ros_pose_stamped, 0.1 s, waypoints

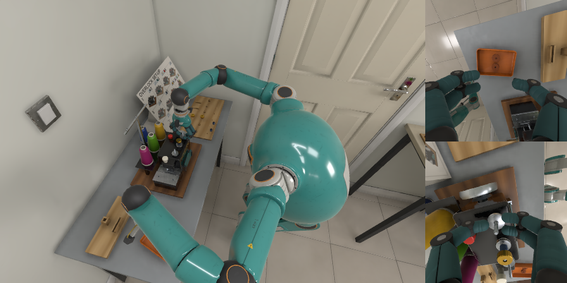R 501 -20 152, 1 0 -100, -99 14 -1, 19, tips 0 -20 130, 12 16 130, -12 16 130. L 422 433 170, 1 1 -100, 98 -21 0, 50, tips 0 34 131, 12 -33 132, -12 -33 132. Base. Camera 179 618 918, 17 -64 -75, -95 -30 4
right_pose: {position: {x: 0.5009, y: -0.0202, z: 0.1519}, orientation: {x: -0.657, y: 0.754, z: -0.001, w: 0.004}}
right_gripper: {position: 0.0188}
right_thumb: {thumb_x: 0.0000, thumb_y: -0.0198, thumb_z: 0.1299}
right_index: {index_x: 0.0115, index_y: 0.0163, index_z: 0.1305}
right_middle: {middle_x: -0.0115, middle_y: 0.0160, middle_z: 0.1303}
left_pose: {position: {x: 0.4220, y: 0.4329, z: 0.1702}, orientation: {x: -0.779, y: -0.627, z: -0.005, w: 0.001}}
left_gripper: {position: 0.0496}
left_thumb: {thumb_x: 0.0000, thumb_y: 0.0339, thumb_z: 0.1306}
left_index: {index_x: 0.0115, index_y: -0.0329, index_z: 0.1316}
left_middle: {middle_x: -0.0115, middle_y: -0.0327, middle_z: 0.1320}
base: {forward: 0.0000, left: 0.0000, turn_left: 0.000}

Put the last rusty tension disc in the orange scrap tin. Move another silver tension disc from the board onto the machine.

right_pose: {position: {x: 0.5011, y: -0.0203, z: 0.1529}, orientation: {x: -0.656, y: 0.754, z: -0.001, w: 0.000}}
right_gripper: {position: 0.0214}
right_thumb: {thumb_x: 0.0000, thumb_y: -0.0218, thumb_z: 0.1300}
right_index: {index_x: 0.0115, index_y: 0.0178, index_z: 0.1306}
right_middle: {middle_x: -0.0115, middle_y: 0.0176, middle_z: 0.1305}
left_pose: {position: {x: 0.4221, y: 0.4327, z: 0.1693}, orientation: {x: -0.779, y: -0.627, z: -0.007, w: 0.002}}
left_gripper: {position: 0.0487}
left_thumb: {thumb_x: 0.0000, thumb_y: 0.0338, thumb_z: 0.1306}
left_index: {index_x: 0.0115, index_y: -0.0329, index_z: 0.1313}
left_middle: {middle_x: -0.0115, middle_y: -0.0324, middle_z: 0.1313}
base: {forward: -0.0003, left: 0.0001, turn_left: 0.000}
